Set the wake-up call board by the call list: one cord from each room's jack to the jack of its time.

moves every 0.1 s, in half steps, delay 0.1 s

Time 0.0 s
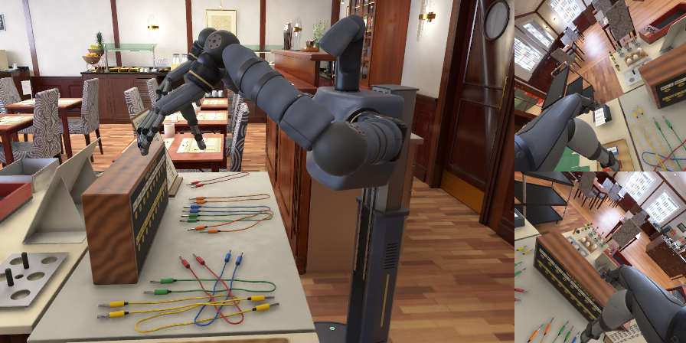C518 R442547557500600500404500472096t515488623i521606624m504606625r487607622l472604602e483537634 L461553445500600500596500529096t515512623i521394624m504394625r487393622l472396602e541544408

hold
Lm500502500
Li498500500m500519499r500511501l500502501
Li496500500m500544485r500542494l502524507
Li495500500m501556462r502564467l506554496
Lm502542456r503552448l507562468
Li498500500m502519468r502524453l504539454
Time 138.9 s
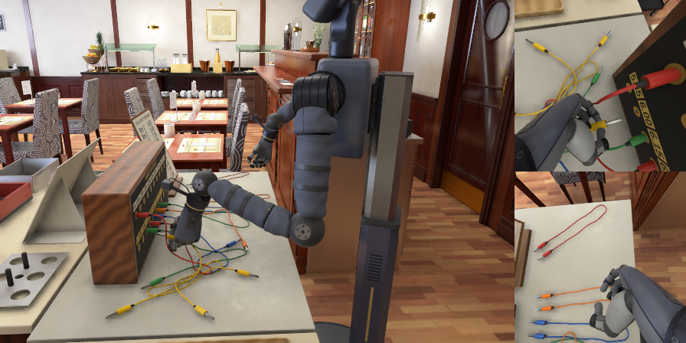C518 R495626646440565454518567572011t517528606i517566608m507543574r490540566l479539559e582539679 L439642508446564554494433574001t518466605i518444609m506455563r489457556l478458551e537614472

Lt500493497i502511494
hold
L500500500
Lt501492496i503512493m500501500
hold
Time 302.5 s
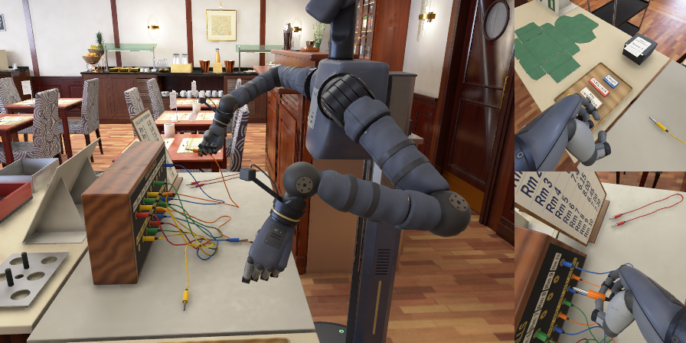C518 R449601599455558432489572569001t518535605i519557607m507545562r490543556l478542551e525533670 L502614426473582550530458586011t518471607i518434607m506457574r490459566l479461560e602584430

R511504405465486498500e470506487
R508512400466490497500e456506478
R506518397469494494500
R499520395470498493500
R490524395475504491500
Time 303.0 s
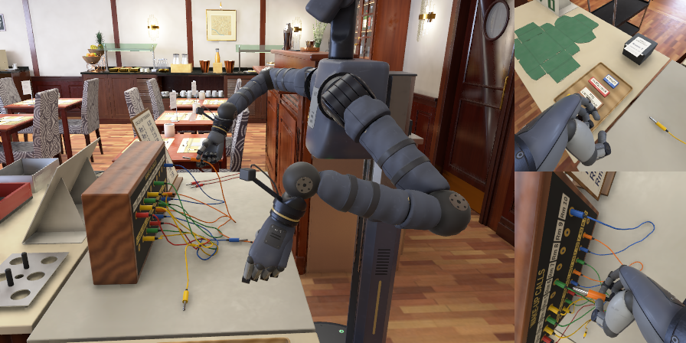C518 R452602571463535414488590542001t518535605i519557607m507545562r490543556l478542551e516536665 L502614426473582550530458586011t518471607i518434607m506457574r490459566l479461560e602583430

R482528398477508491500
R472532402479512493500e436548437
R463538419479512493500e447546440
R458542440479508495500
R458540463480506497500
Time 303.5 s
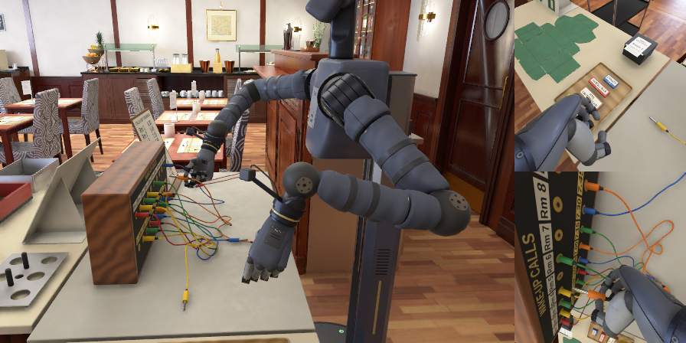C518 R444610545458519411498598521001t518535606i519557607m507545562r490543556l478542551e498547649 L502614426473582550530458586011t518471607i518434607m506457574r490459566l479461560e602583430

R463532483484504498500
R475522494492502500500
R489512500t501515492i503485491
Rt501515493i503486493
Rt500510495i502490495l500501499
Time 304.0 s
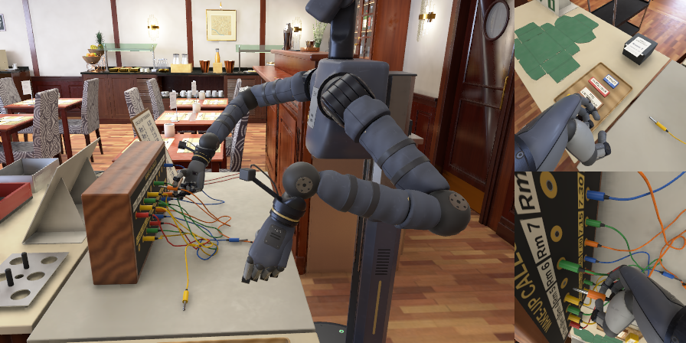C518 R437616541456510411499599512001t518535606i519557607m507545562r490543556l478542551e495554643 L502614426473582550530458586011t518471607i518434607m506457574r490459566l479461560e602583430

Rt500508496i501492496l500501500
Rt501509496i502491496
R499504499499496496500
R496508499500490489500
R490506498502490487500
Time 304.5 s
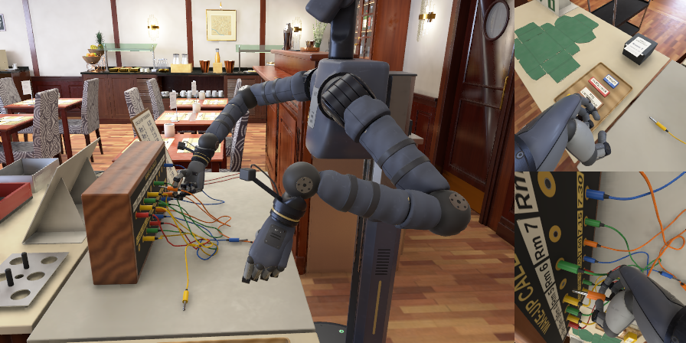C518 R437616541458510410500599512002t518534606i519557608m507545562r490543556l478542551e494553642 L502614426473582550530458586011t518471607i518434607m506457574r490459566l479461560e602583430

R493502498502494493500
R499500499
hold
hold
R494502503
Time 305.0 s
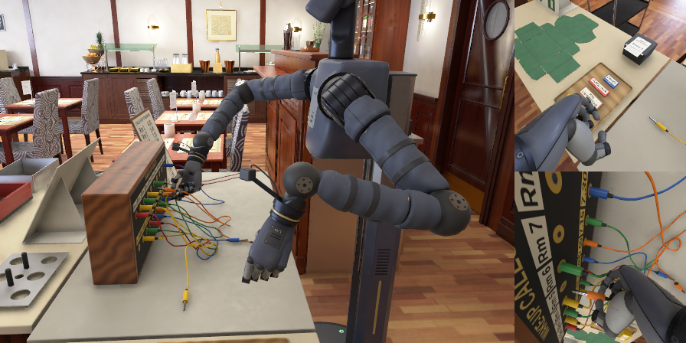C518 R436617541463514408505599512002t518534606i519557608m507545562r490543556l478542551e491547640 L502614426473582550530458586011t518471607i518434607m506457574r490459566l479461560e602583430

R487504504
R484502501
R484500501
R484498501
R486498500
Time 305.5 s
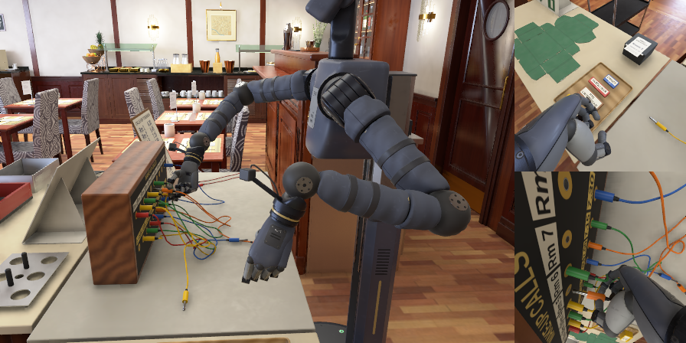C518 R433617541463514408505599512002t518534606i519557608m507545562r490543556l478542551e490549639 L502614426473582550530458586011t518471607i518434607m506457574r490459566l479461560e602583430

R487496501
R489494503t501511495i501489494l500499500
R489492503t501509496i501491495
R490492501t501511495i502489494
R496494501t501513494i502487493
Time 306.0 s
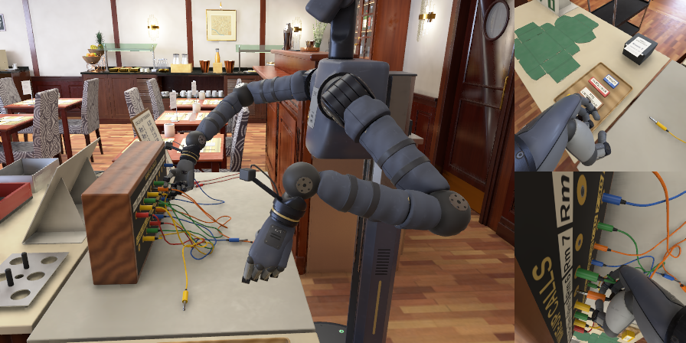C518 R430616541463514408505599512002t518534606i518557608m507545562r490543556l478542551e490550638 L502614426473582550530458586011t518471607i518434607m506457574r490459566l479461560e602583430

R499496501t501515492i502486491
Rt501516491i499484490
Rt501518490i497483488
Rt502518489i501481487
hold
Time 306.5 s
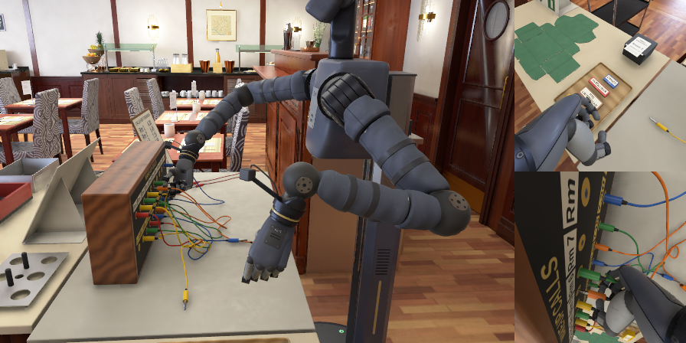C518 R429615541463513408506599512001t517535606i520558608m507545562r490543556l478542551e490550638 L502614426473582550530458586011t518471607i518434607m506457574r490459566l479461560e602583430

R500500500
hold
hold
hold
R500500500501510501500
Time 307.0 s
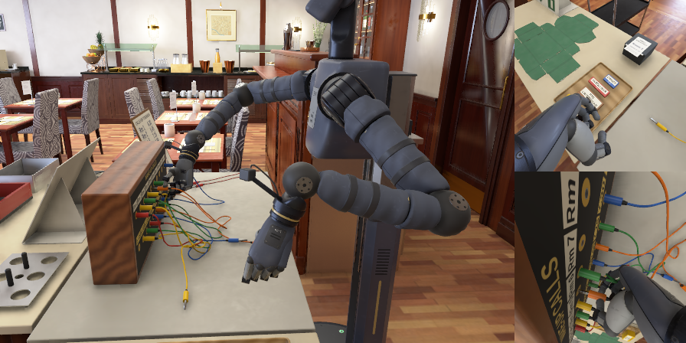C518 R429616541463513408505599512001t517536606i519557608m507545562r490543556l478542551e490550638 L502614426473582550530458586011t518471607i518434607m506457574r490459566l479461560e602583430

R499500499500520503500
R501498496500524503500e497494497
R501498496500528503500
R493498501500526503500
R487498504500516503500
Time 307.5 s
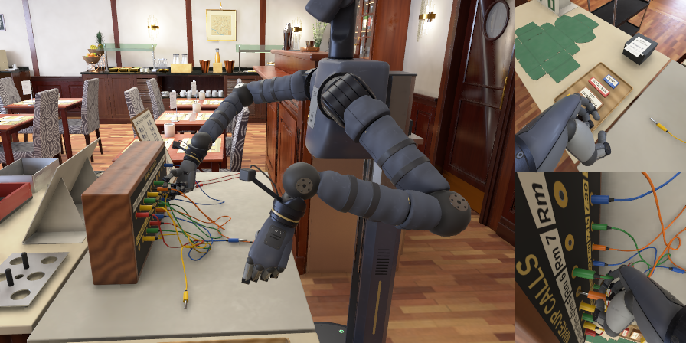C518 R428616541445513417506599512001t516536606i519557608m507545562r490543556l478542551e490550638 L502614426473582550530458586011t518471607i518434607m506457574r490459566l479461560e602583430

R483496503
R480490503 L499500499
R479490501
R482494496
R483498494
